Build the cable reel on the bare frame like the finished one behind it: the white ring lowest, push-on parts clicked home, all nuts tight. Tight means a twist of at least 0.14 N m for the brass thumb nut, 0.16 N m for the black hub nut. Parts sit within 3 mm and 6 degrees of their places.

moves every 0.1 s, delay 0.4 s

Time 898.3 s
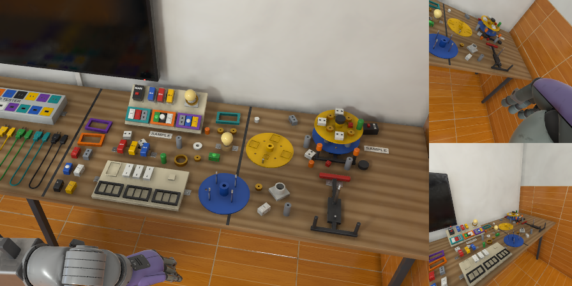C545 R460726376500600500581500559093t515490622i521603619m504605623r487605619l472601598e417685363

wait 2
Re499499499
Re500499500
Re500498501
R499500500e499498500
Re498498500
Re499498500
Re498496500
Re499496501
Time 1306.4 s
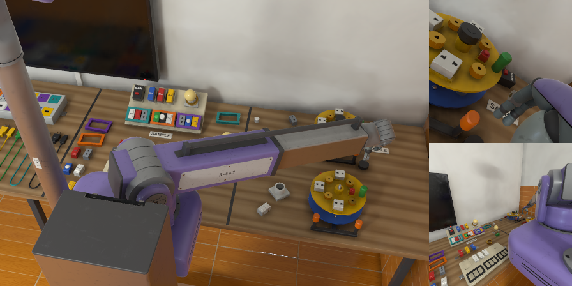C545 R632797535499600500538500592051t515515622i524581623m506580623r492531578l482533570e603743499

hold
hold
hold
hold
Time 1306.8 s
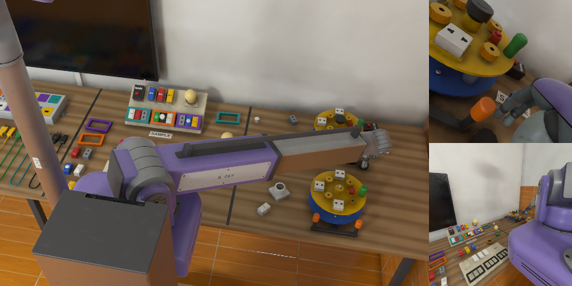C545 R633809536500600500539500592051t515515622i524581623m506580623r492531578l482533570e604752500

R499498499
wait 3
R499509500t500501500i500497500m500499500
R499517500t500504500i500494500m500496500
R499519500i500494500
R499514500i500495500m500496500
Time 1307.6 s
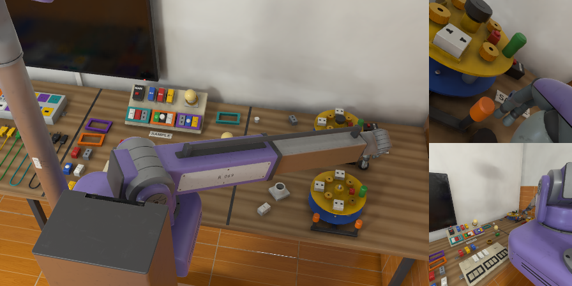C545 R633809536500600500540500592051t515515622i524581623m506580623r492531578l482533570e604751500

Rt500502500i500496500m500496500
R499502499i500496500m500496500
Rt500502500i500496500m500496500
Rt500504500i500496500m500496500
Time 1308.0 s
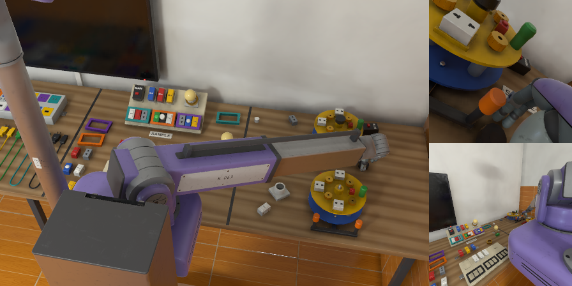C545 R633814536500600500540500592043t515518622i524575623m506577622r492531578l482533570e604756500

Rt500504500i500496500m500496500
Rt500505500i500496500m500496500
Rt499500500i500501500m500498500
Rt500506499i500499500r500500499l501500500
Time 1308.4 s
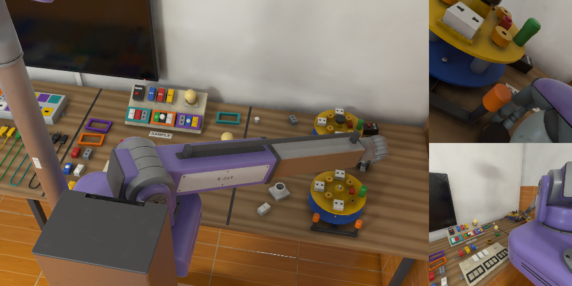C545 R633816536500600500540500592037t515519622i524571623m506572622r492531578l482533570e604758500

Rt501512497i499496499m500496498r500499496l501499497
R500493500t501514496i499494499m500495498l502499496
R500483500t501510497i499495499r500499496
R499469500t501511498i499493499m500494499r500499496l502499496
R499456499r500499496l501499496
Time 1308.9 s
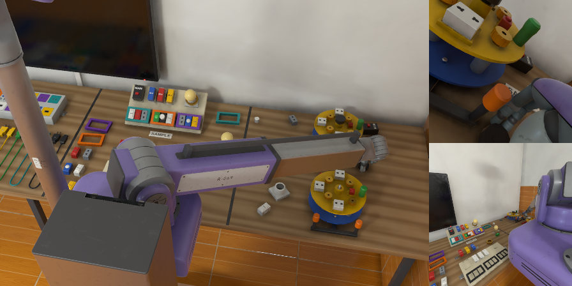C545 R633816536500600500540500592033t515521622i524569623m506569623r492531578l482533570e604758500

R496446496500495500500m499493498r500499496l501499496
R492440490500487500500t501512497r500499496l501499496
R485445481500477500500t501513497r500499496l501500496
R479456473501468500500t501515496i499492499m500493498r500499496
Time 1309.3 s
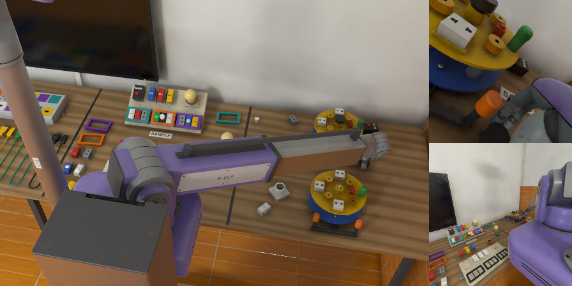C545 R633810536500600500540500592031t515523621i524568623m507570623r492530574l483531566e603753500

R475470468500462500500t501516496r500499496l500500498
R475482466500460501500i499492498r500500496l500500498
R475491466500459501500
R475496466500458501500t501515496r499500497l500501499
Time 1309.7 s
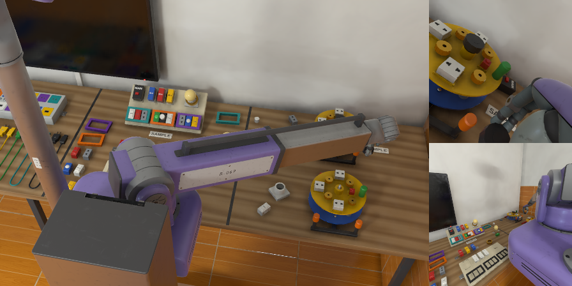C545 R630790533500600500526500597030t515523622i523568623m506569623r492529569l484530560e604735496

R474499467500459501500
R474500467499459501500
R474500466499459501500
R474500466499459501500
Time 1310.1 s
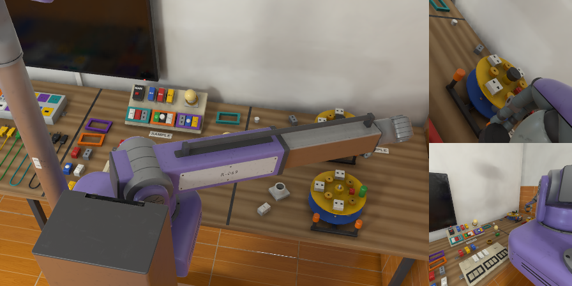C545 R621781521501600500476500597030t515523622i523568623m506569623r492528566l483530557e607728487

R474500466499459501500
R474501466499459501500
R477505471499464501500
R483513479499474501500
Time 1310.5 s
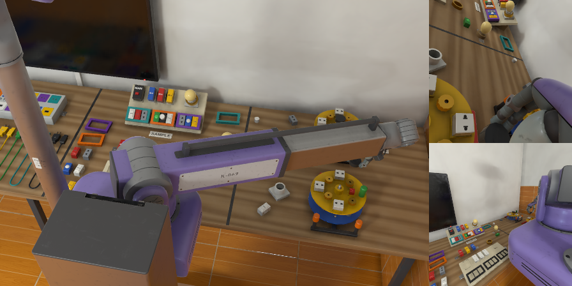C545 R612781510501600500434500575030t515523622i523568623m506569623r492528565l483531556e609727484

R490515488499484500500
R496510495
hold
hold
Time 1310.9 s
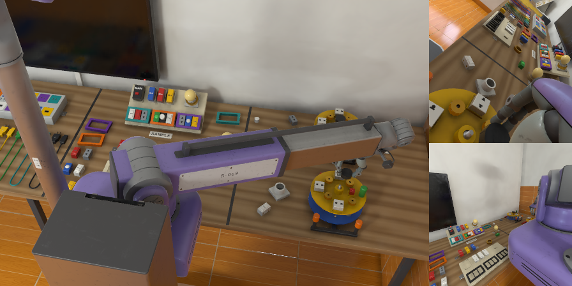C545 R601782496500600500404500527030t515523622i523568623m506569623r492528565l483531556e605728484

hold
hold
R498502500500499501500
R498504500501498501500
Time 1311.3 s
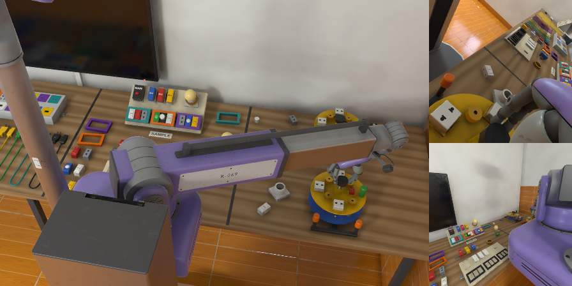C545 R599786493500600500401500513030t515523622i523568623m506569623r492528565l483531556e603731485

R498506500501497501500
R498505499
R499506500
R499505500
R499504500
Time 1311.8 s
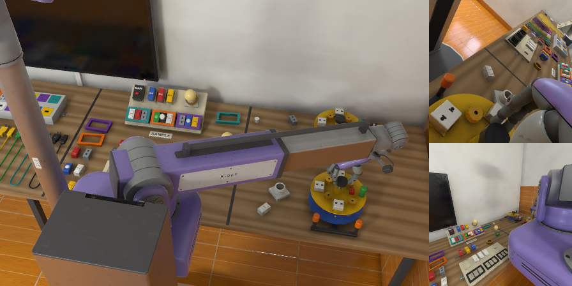C545 R599787493499600500401499512030t515523622i523568623m506569623r492528565l483531556e604732486

hold
hold
R500499500500511500500
R500499501499525499500
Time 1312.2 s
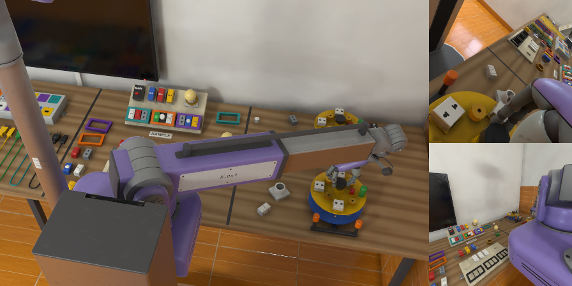C545 R598789493499600501401499510030t515523622i523568623m506569623r492528565l483531556e604735486

R500499500499543499500
R500499500500556499500
R500499500501563500500
R500499500501564500500
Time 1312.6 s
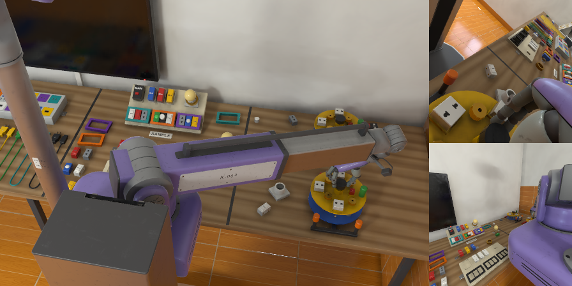C545 R598789493499600501401499511030t515523622i523568623m506569623r492528565l483531556e603735485

R500499500501565500500t502514496m500492497r500501498
R499499500500565499500
R499499499500566499500
R499499499500565499500
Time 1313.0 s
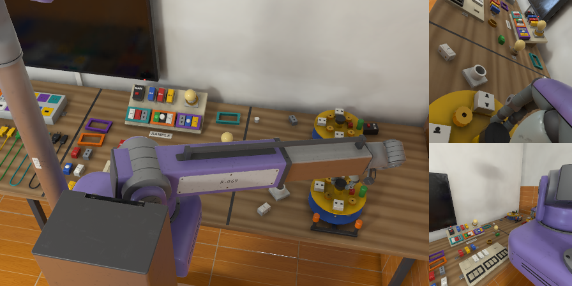C545 R599789493500600499430500572030t514524622i524568623m506569623r492528565l483531556e597734470

R499499499500564499500
R499499499500562498500
R499499499499558498500
R499499499499553498500
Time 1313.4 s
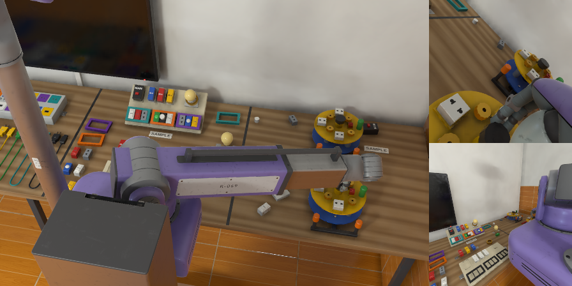C545 R599789494499600500498500600030t515524622i524568623m506569623r492529564l483531556e576734461

R499499500499551499500
R499499500499551499500
R499499500499552499500
R499499499499556500500
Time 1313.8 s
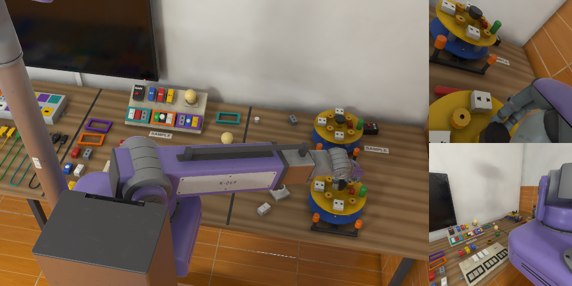C545 R599790493499600500578501562030t515525622i524569623m506570623r492529564l483531556e556733466

R499499499498560500500
R499499499498564500500
R499499500498565500500
R499499500498566500500
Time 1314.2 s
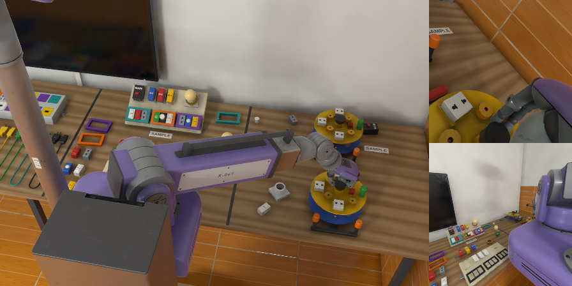C545 R599790494499600501600501500030t515525622i524569623m506569623r492529564l483531556e549733479

R499499500499566501500
R499499500499565501500
R500499500499565501500
R500499500499565501500
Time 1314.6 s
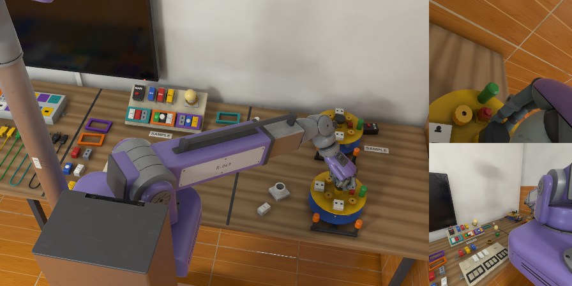C545 R599790493500600501569501427030t516524622i524569623m506569622r492529564l483531556e556734497

R500499500500563501500
R499499499500545501500
R499499499500522501500
hold
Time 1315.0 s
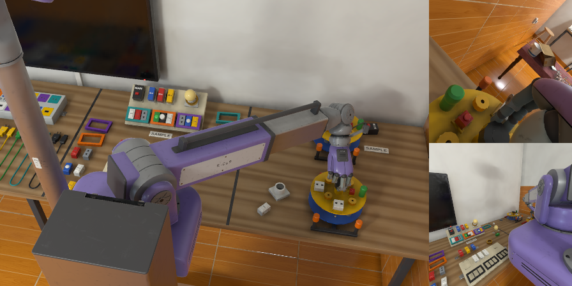C545 R599790493501600500489500401030t516524622i524569623m506569622r492529564l483531556e576734509

hold
R499499500500498500500t502512497i499492499m500494498
R499499500500497500500t501505499i500497499m500497499r500500499
R499499500500496500500t500499500i500501500m500501500r500500501l499500500
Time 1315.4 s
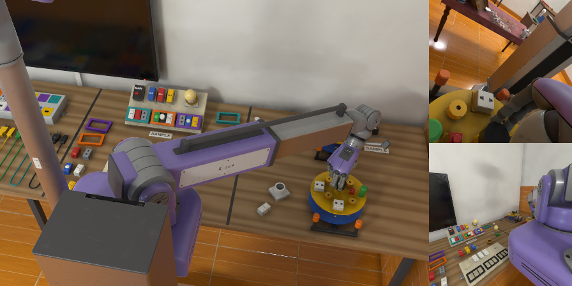C545 R599790493500600499434500425030t515524622i524568623m506568622r492529564l483531556e592735506

R500499500501495500500r499500500l499500500
R500499500500491500500i500501500m500501500r500500499l501500500
R500499500500485500500t499499500i500501500m500501500r500500499l501500500
R499499500500467500500t500498500i500502500m500502500
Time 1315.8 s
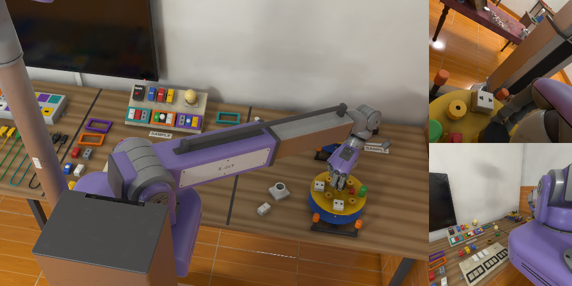C545 R599790493500600499434499425030t515524622i524568623m506568622r492529564l483531556e592735506

R499499499500449500500t500495500i500506500m500506500r500500503l500500502
R499499500500437500500t500497500i499506500m500506500l500500508
R499499500500434499500i500504500m500504500r500501509l500500510
R499499500500433499500i500501500
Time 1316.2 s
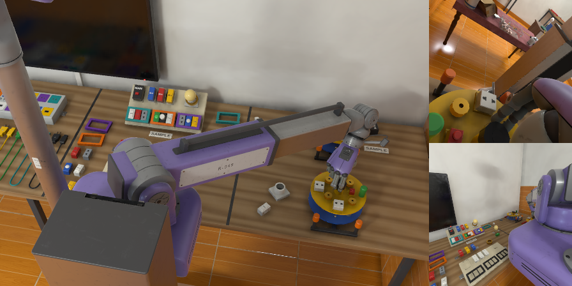C545 R599790493500600500444500417033t515522622i524571623m506570623r492529564l483531556e590735507

R499499499500433499500l500501506
R499499499500432499500r499501503l500501506
R499499499501434499500r499501503l500501504
R499498500501436499500r499501503
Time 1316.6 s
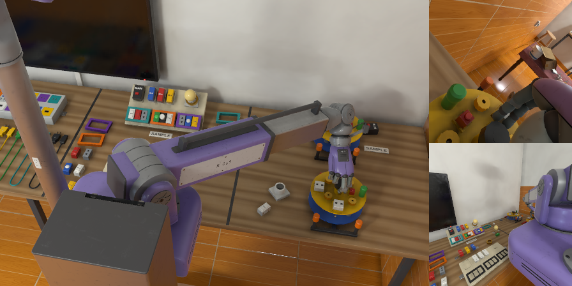C545 R599790493499600500514500401043t515519622i524577623m506577623r492529569l482531562e571734507

R499498500501438499500r500501502l500501502
R499498500501442499500
R500499499502446499500
R501499499502449499500
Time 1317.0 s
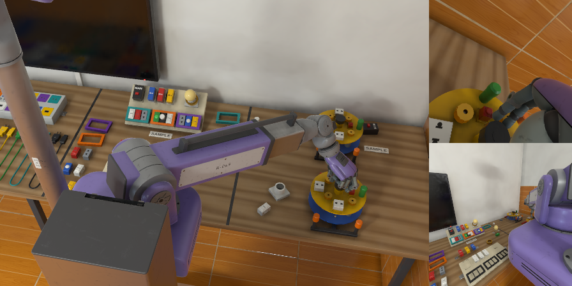C545 R599790493499600499579500439043t515518622i524577623m506577623r492530575l482531568e553734493

R501499499502448499500
R501498499502447500500
R501498499501443500500
R501499500501438500500
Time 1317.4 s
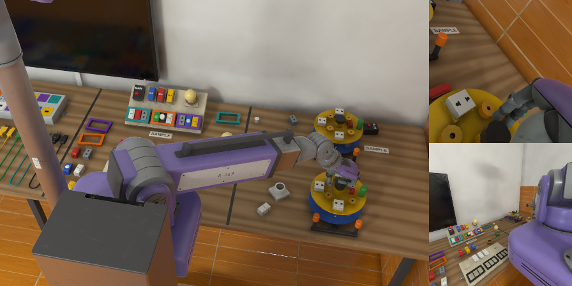C545 R598790494499600498599501514043t515518622i524577623m506577623r491531578l481532570e550733475

R501499501502435501500
R501498501502434501500
R500498500501434501500
R500499499500433501500
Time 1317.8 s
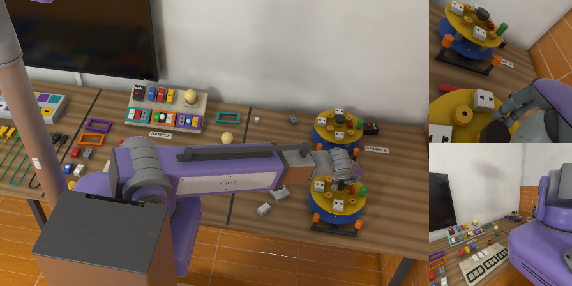C545 R598790493500600498561501579043t515518622i524577623m506577623r491532578l481532570e561733463

R500499500500433502500
R501498500500434502500
R500498501500433502500
R500499500499434501500
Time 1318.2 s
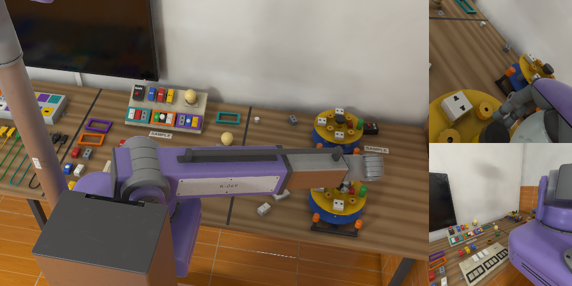C545 R599790493502600500480501598043t515518622i524577623m506577623r491532578l481532570e583734462

R499499501499450501500
R499498501499474501500
hold
hold
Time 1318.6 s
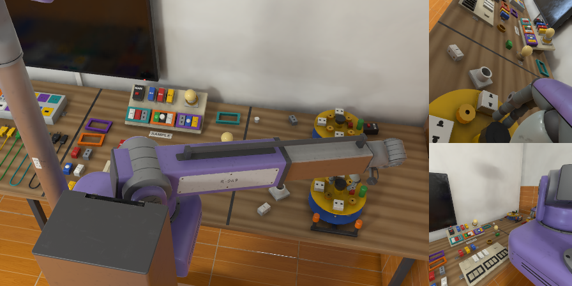C545 R599790493501600501418501557043t515518622i524577623m506577623r491532578l481532570e601735476

hold
R500499500500502500500t500502500i500497500m500498500
R500499500500503500500t500505500i500495500m500495500
R500499499500503500500i500495500
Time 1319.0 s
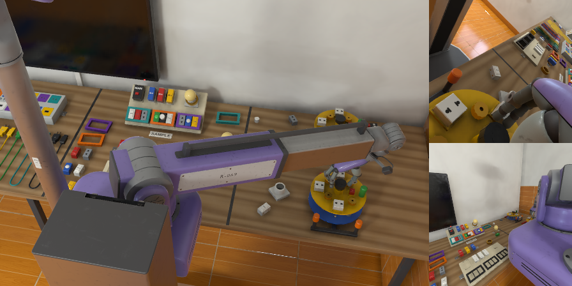C545 R599790493500600500400500505043t515518622i524577623m506577623r491532578l481532570e603735487

R499500499500503500500t500504500i500495500m500495500
R499500500500503500500t500499500i500495500m500495500
R499499500500503500500i500495500
R499499500500505500500i500498500m500498500
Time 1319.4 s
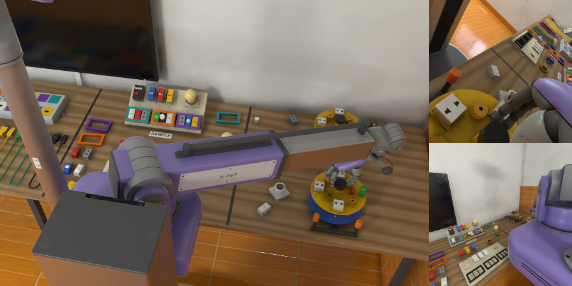C545 R599790494500600500400500507037t515521622i524573623m506574623r491532578l481532570e603735487

R499499500500511500500t501509498i499496499m500497499r500499498l501500499
R500500500500530500500t502518496i499492498m500493497r500499496l502499496
R500499500500550500500t502524493i498488497m500489496
R499499500500563500500t501514496i499492498m500493497r500499496l502499496
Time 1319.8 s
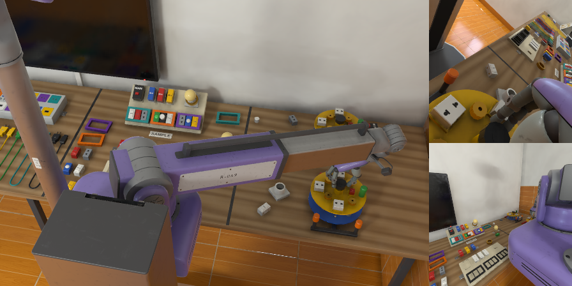C545 R599790493500600500401500511033t515521622i524569623m506569623r491532578l481532570e603735486

R499499500501566500500t501515496i498490498m500491497r500499496l502499496
R499499500501566499500t502517495i498489498m500490497r500499496
R499499500501567499500t502520494i498489498m500489497r500499496l501499496
R499499500500567499500r500499496l501500496
